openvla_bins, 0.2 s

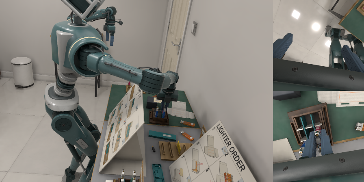R 156 96 1233, -10 79 61, 99 10 3, 11. L -196 -357 1578, -11 88 46, 36 46 -81, 110. Base. Camera 708, 11 -88 -46

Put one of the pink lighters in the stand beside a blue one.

128 128 128 128 128 128 59 128 128 128 128 128 128 255 128 128 128
